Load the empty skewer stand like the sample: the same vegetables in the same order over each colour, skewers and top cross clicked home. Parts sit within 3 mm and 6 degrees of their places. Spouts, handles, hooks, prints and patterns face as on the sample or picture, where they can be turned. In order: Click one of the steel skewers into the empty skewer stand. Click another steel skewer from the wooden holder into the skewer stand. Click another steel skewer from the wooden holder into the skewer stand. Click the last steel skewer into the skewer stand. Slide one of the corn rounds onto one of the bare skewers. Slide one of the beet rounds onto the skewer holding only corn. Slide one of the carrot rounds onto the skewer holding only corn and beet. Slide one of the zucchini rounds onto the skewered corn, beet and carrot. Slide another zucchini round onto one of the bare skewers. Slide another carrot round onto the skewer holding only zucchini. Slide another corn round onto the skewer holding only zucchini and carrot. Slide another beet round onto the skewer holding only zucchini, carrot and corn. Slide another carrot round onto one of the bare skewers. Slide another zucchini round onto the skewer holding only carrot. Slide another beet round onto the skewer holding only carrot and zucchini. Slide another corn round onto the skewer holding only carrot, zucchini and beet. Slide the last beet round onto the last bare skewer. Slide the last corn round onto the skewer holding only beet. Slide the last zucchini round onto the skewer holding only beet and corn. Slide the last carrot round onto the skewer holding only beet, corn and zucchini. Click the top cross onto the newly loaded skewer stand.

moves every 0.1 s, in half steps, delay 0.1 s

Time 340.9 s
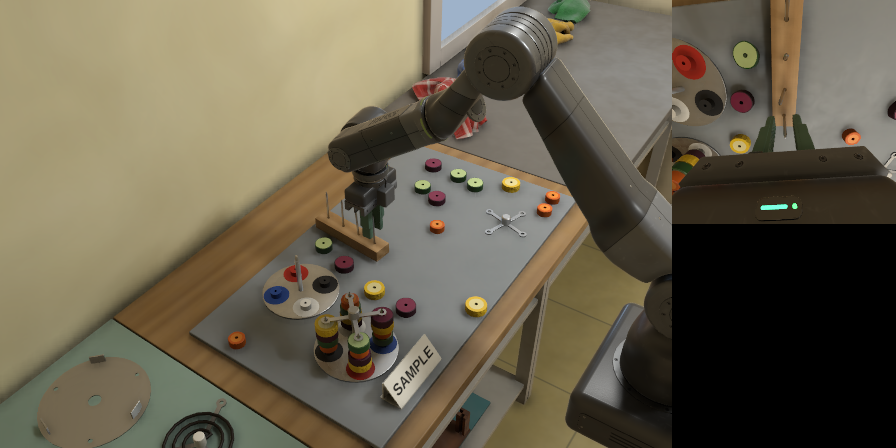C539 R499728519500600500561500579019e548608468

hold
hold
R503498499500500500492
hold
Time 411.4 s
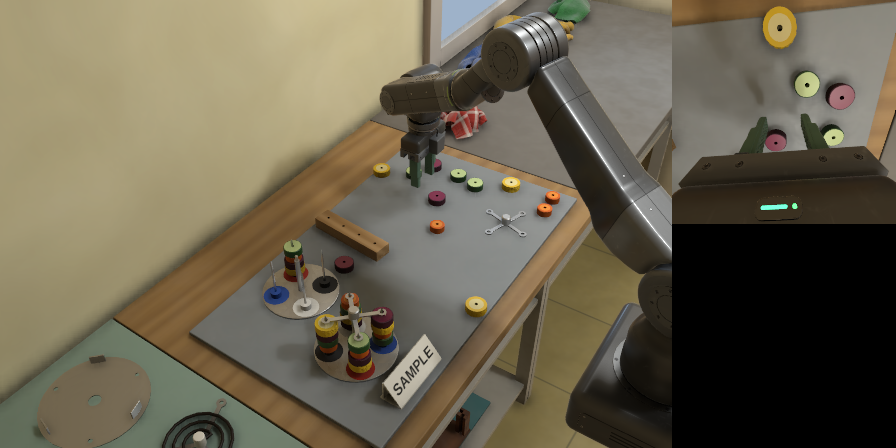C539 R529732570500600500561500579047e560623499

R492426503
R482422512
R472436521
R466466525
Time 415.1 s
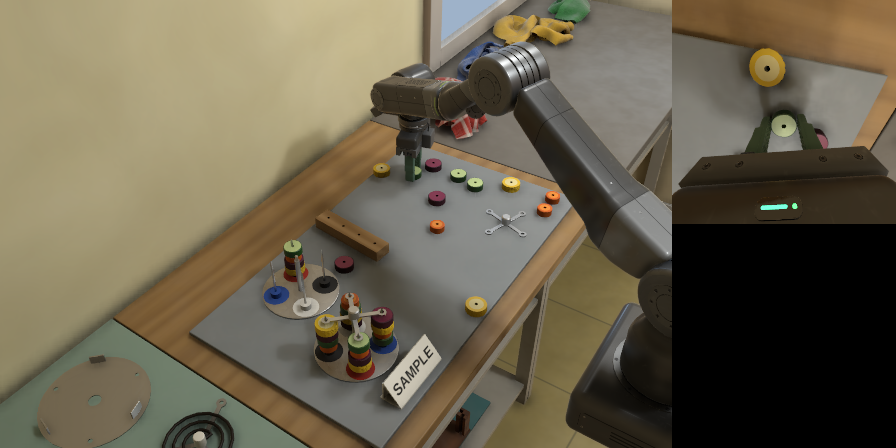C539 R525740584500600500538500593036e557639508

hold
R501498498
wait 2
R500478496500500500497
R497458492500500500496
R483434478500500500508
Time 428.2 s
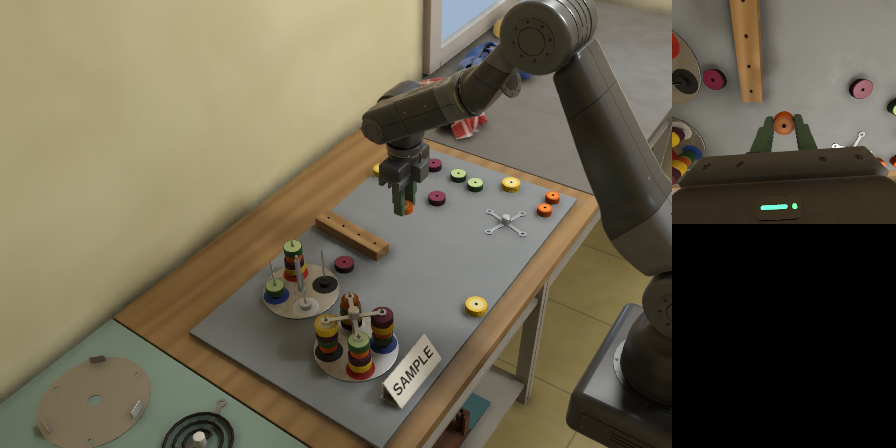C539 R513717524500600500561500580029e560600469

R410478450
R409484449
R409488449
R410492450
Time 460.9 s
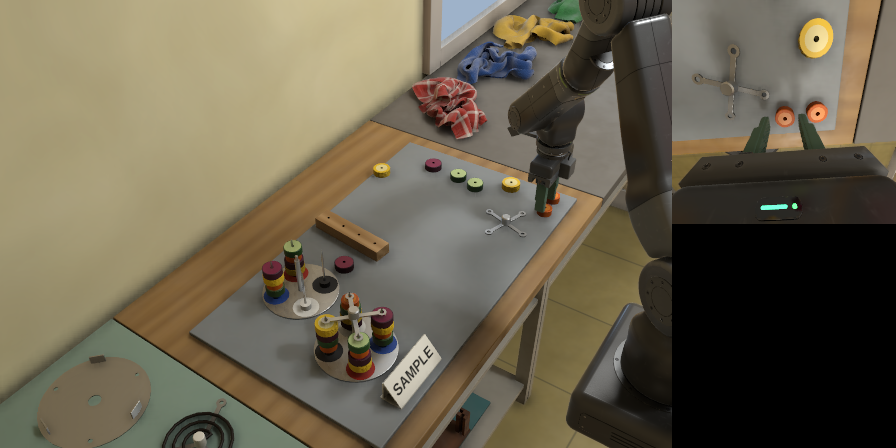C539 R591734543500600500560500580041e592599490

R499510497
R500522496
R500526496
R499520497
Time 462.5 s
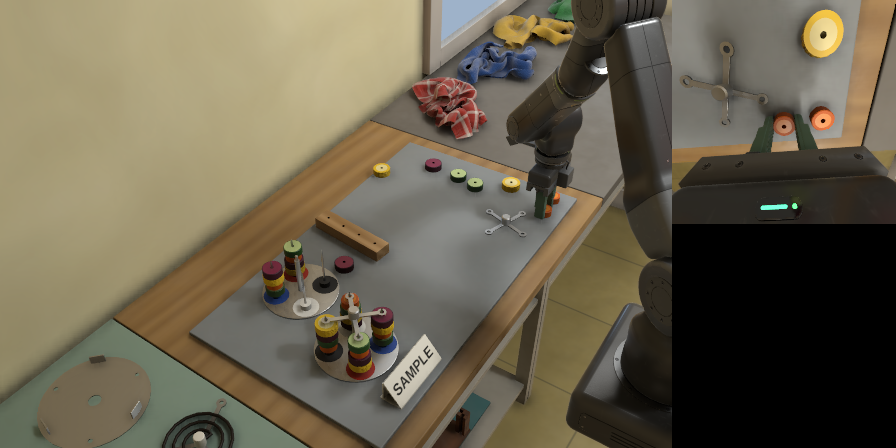C539 R591739543500600500560500580029e590602494

R494460493
R477438488
R458424482
R438426472
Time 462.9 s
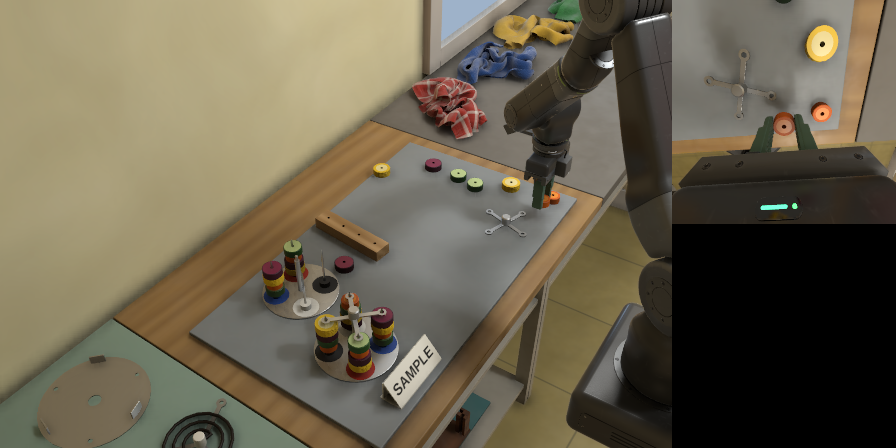C539 R587730542500600500560500580029e591598488

R425440467
R416454463
R409462462
R406468461
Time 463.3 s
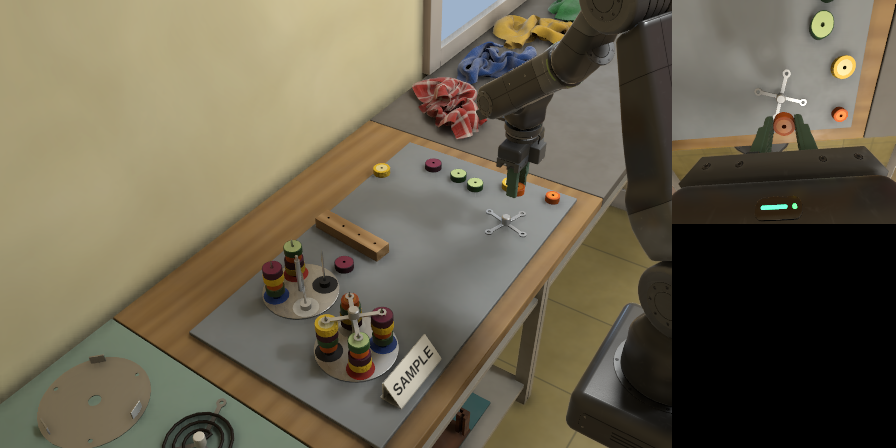C539 R570717535500600500561500580029e587591475

R407474459
R406480461
R406484461
R404486460
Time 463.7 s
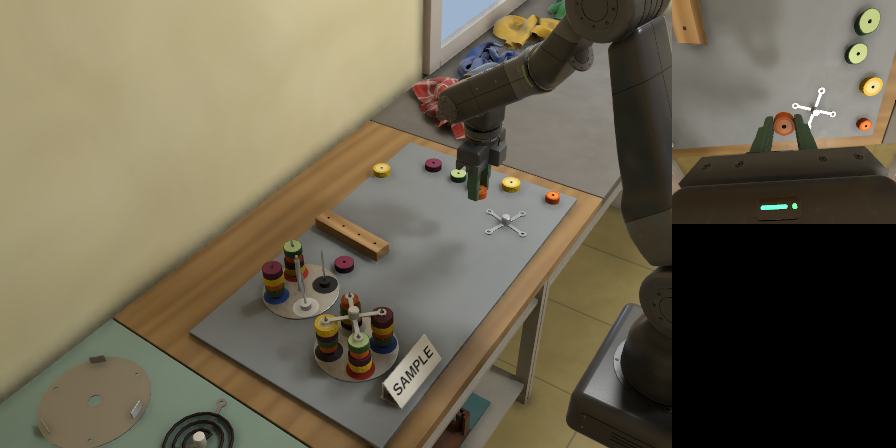C539 R549712526501600500561500580029e580589467

R405488458
R405490458
R405492458
R404494460
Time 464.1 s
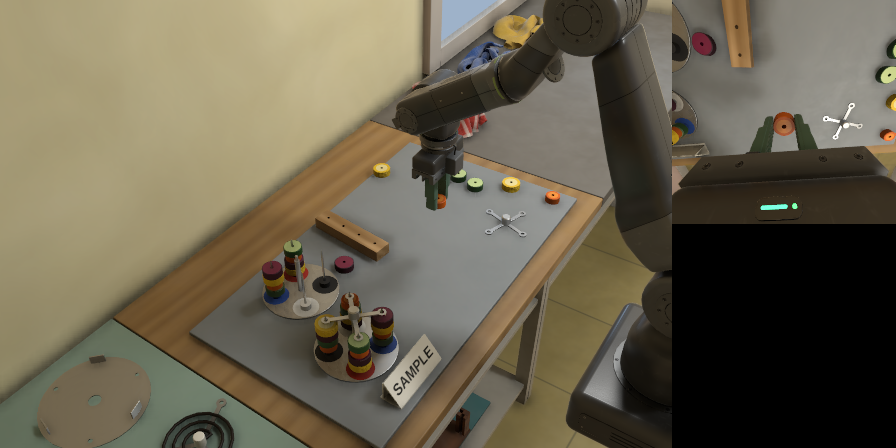C539 R528710518501600500560500580029e571591462

R406496461
R406496461
R404498460
R404500460
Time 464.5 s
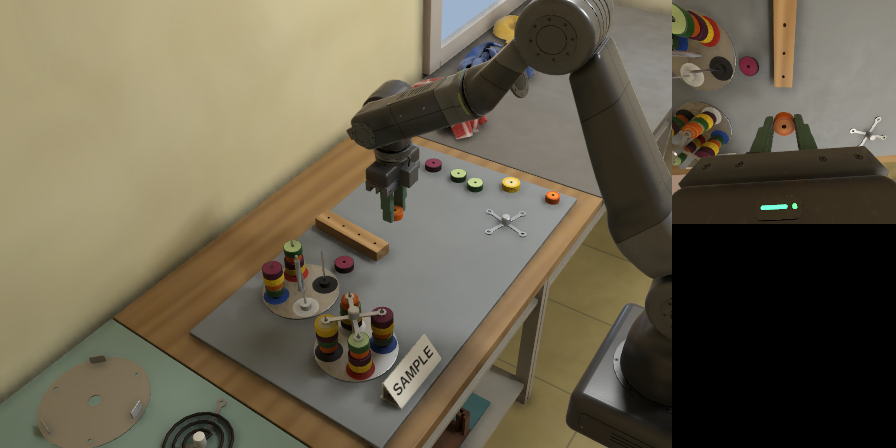C539 R507709509501600500561500580029e561594458

R407500459
R408502460
R411504463
R424508469
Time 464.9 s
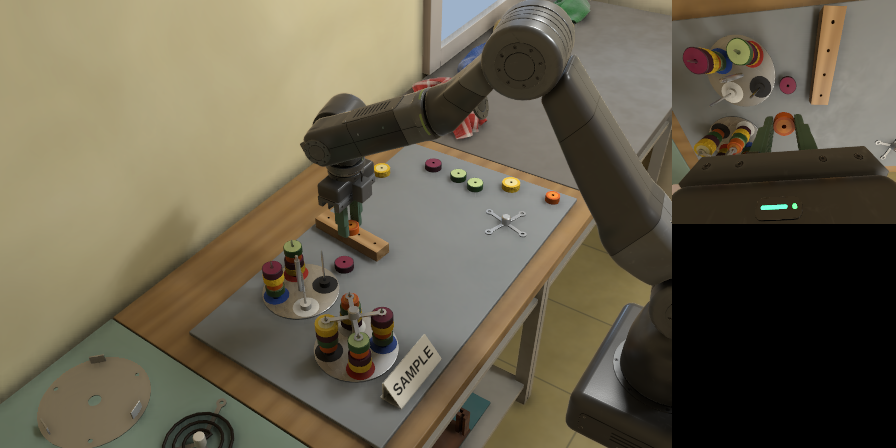C539 R486710500501600500560500580029e550600455

R441510475
R463512485
R482512490
hold
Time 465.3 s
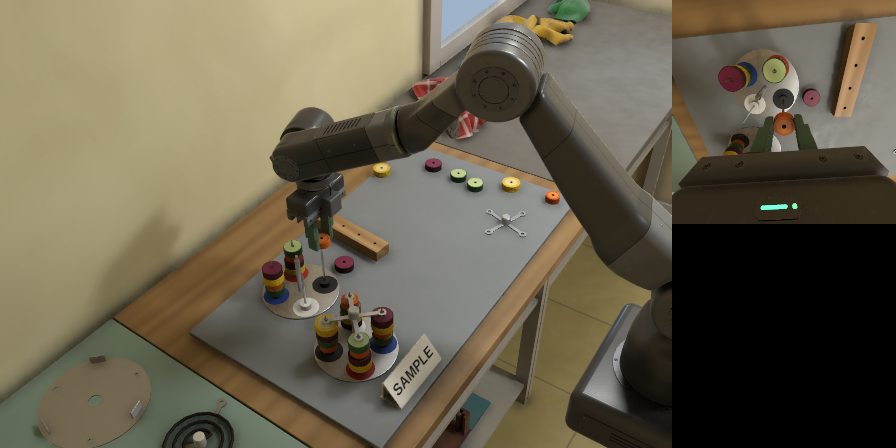C539 R474713496500600500560500580029e542607453

R502502501
hold
hold
hold
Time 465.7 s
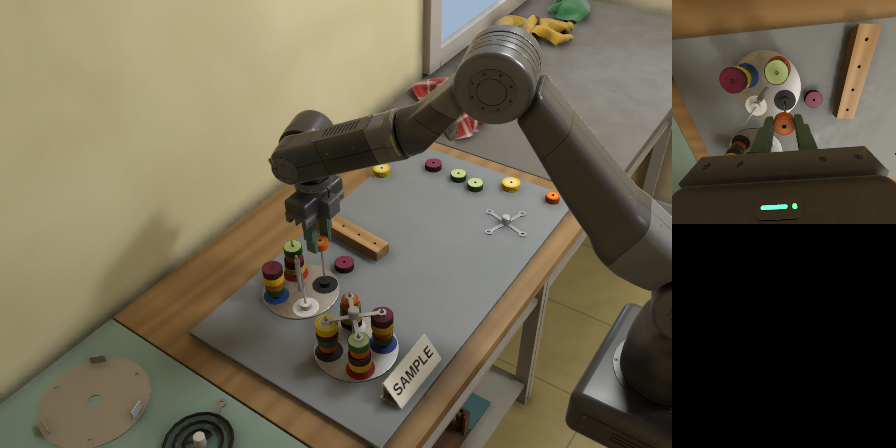C539 R474713496500600500560500580029e541607453

hold
R504498500
R506498502
R504498502
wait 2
R503506499
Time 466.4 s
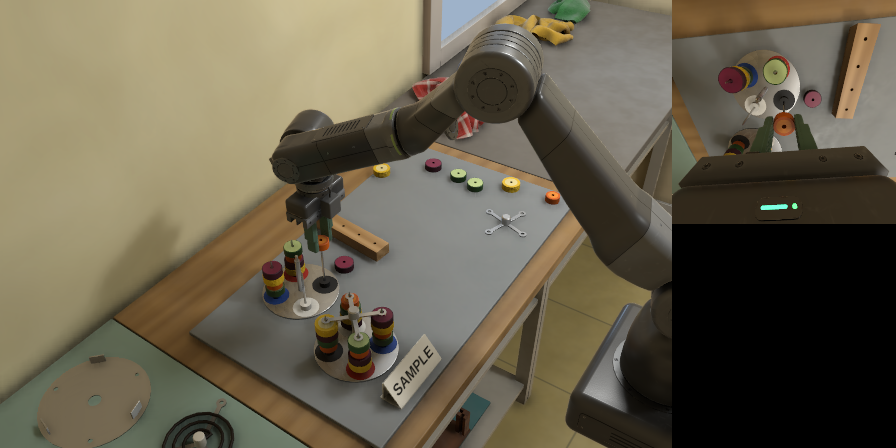C539 R474713496500600500560500580029e541607453

R503514499
R502524501
R502530501
R502546501
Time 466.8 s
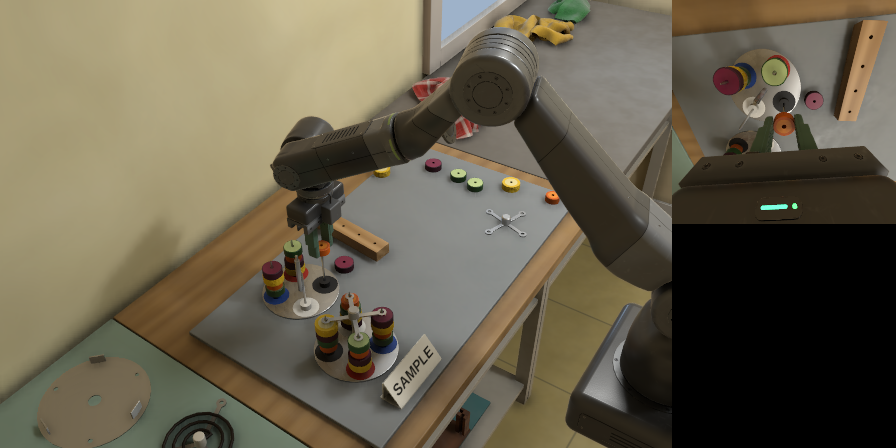C539 R474718496500600500560500580029e540609454

R503562499
R503568499
R503564499
R503550499
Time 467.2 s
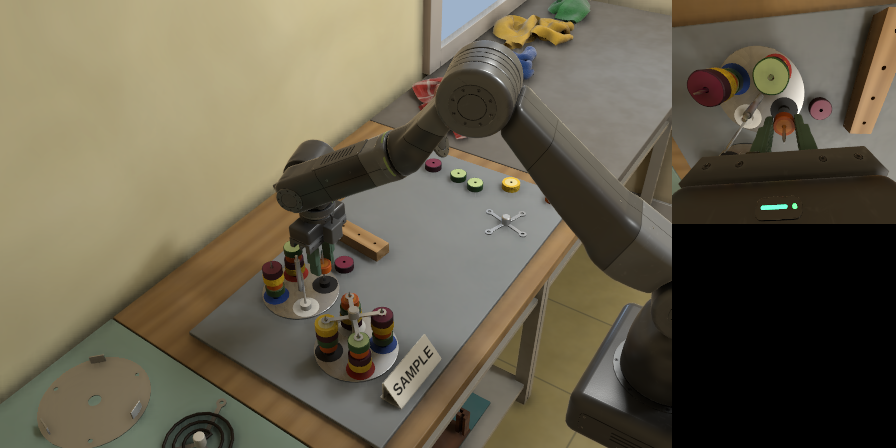C539 R474730496500600500560500580029e536614455

R503532499
R503514499
hold
hold
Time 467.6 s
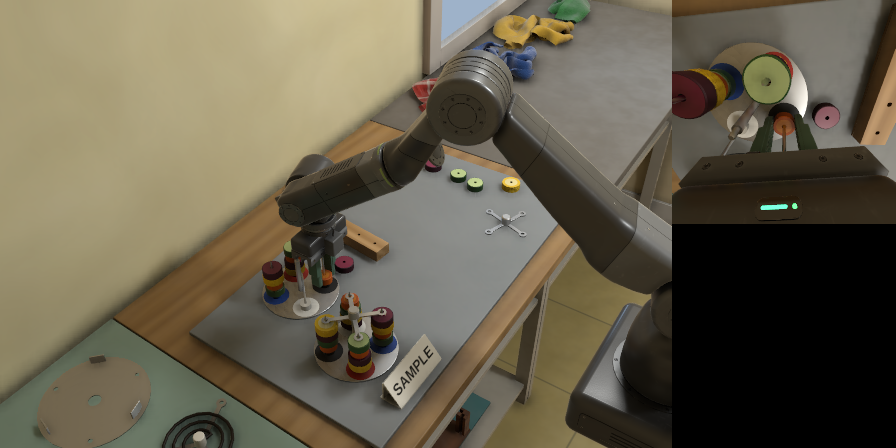C539 R474736496500600500560500580029e533617456

R503502499500500500510
R503502499500500500509
hold
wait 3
R503488499
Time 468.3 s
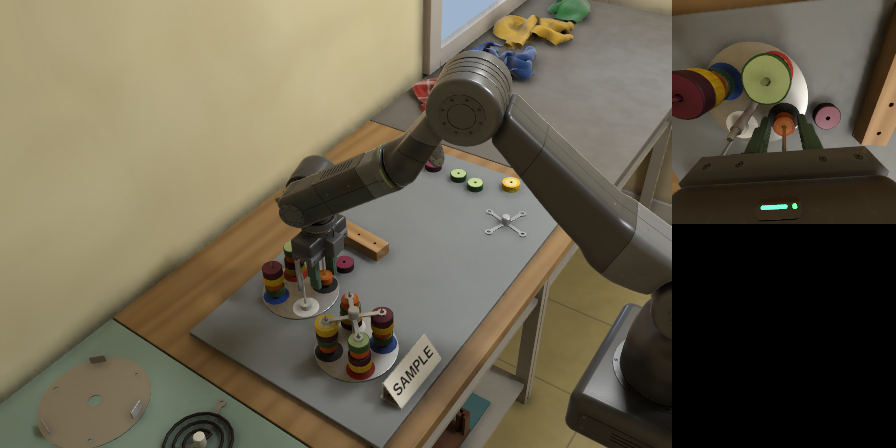C539 R474736496500600500560500580038e533618456

R502470501
R502460501
R502460501
R503470499
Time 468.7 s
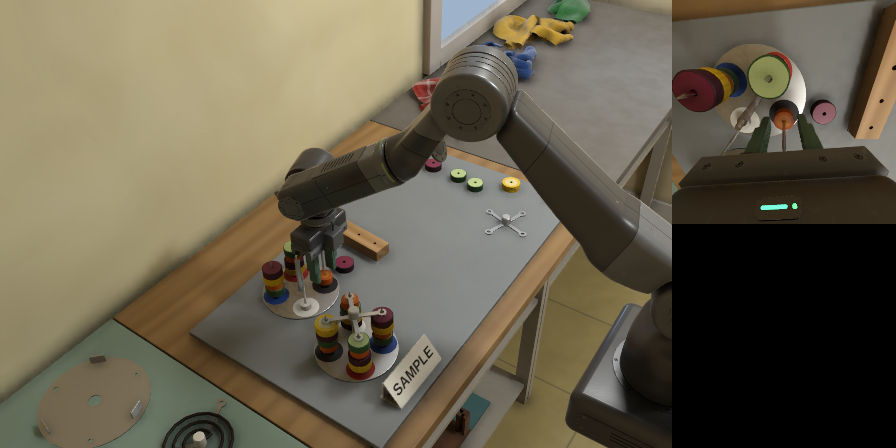C539 R474731496500600500560500580038e535615456

hold
R500496500
hold
hold
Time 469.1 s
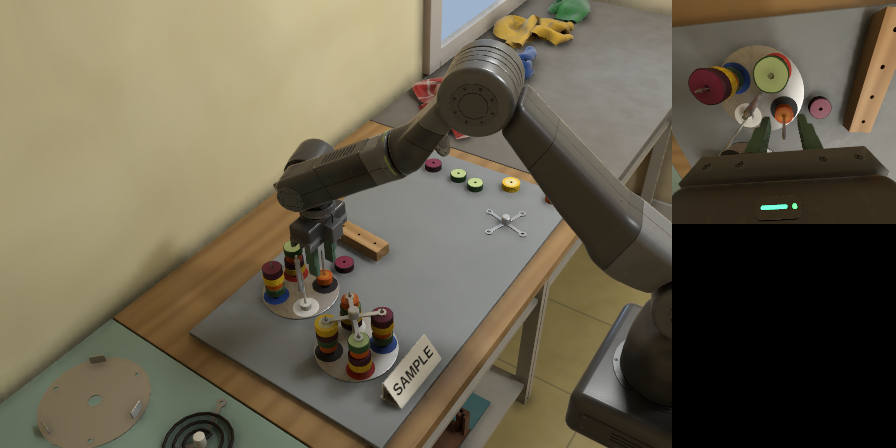C539 R474728496500600500560500580038e536613455

R504478500
R504456500
R512428507
R524416521500500500510
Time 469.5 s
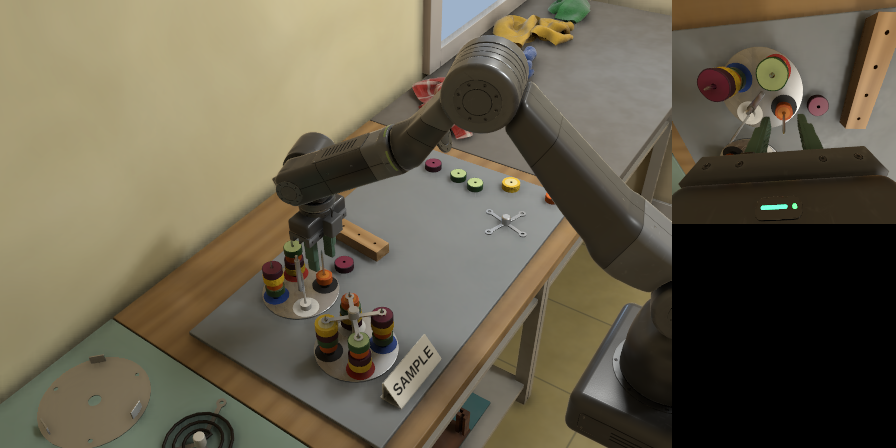C539 R474723496500600500560500580038e538611454

R550436542
R572470560
R583490571
R585496572
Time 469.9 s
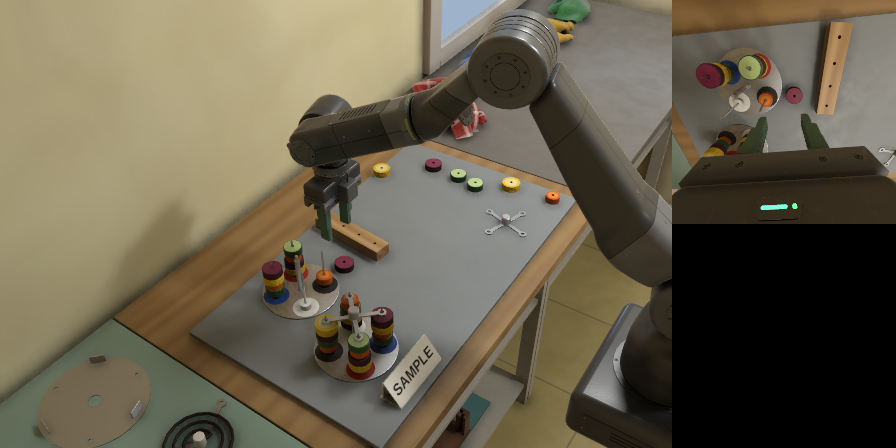C539 R484710504500600500560500580048e547603457

R585498572
R585498572
R586500570
R584502569
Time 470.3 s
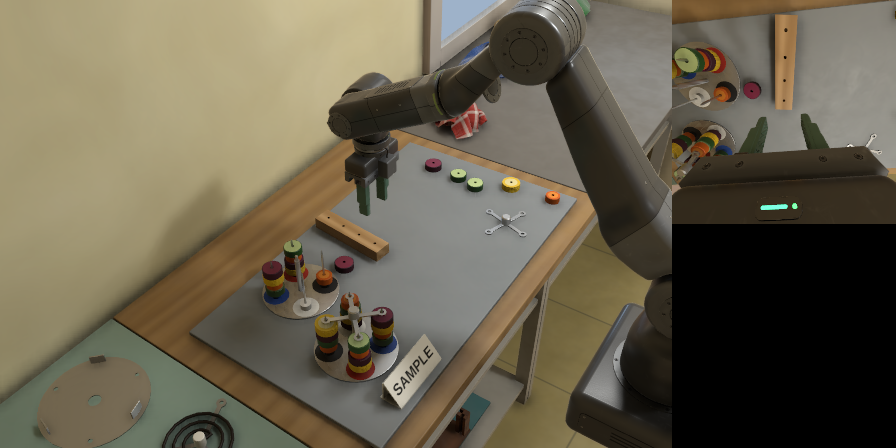C539 R502710521500600500560500580048e556600465

R583504571
R583504571
R584506569
R584510569
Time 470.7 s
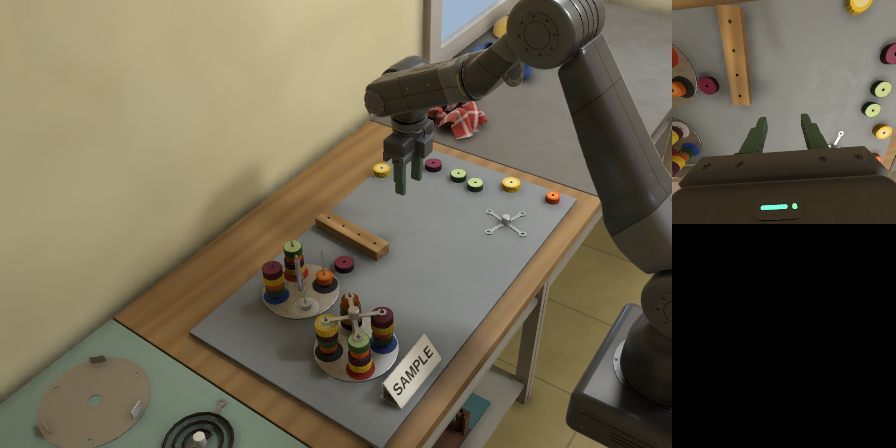C539 R521711536500600500560501580048e564600473

R583514571
R581518570
R580522568
R579530565
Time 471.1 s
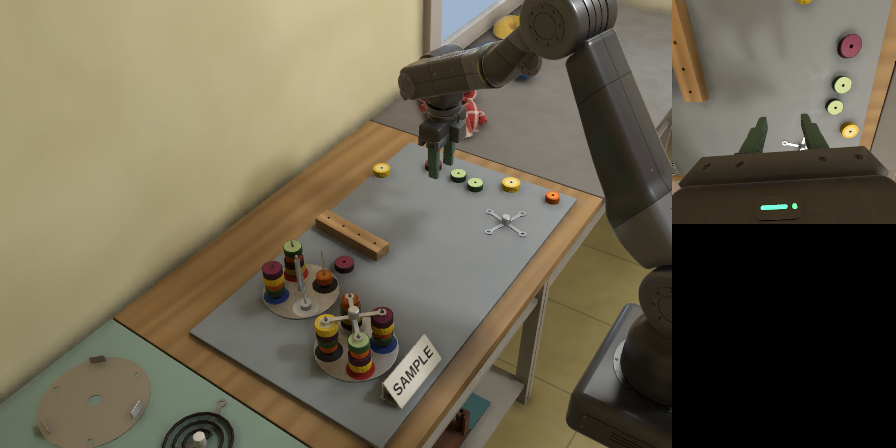C539 R539714552500600499560501580048e570602483

R574542561
R567554554
R547558539
R529556523
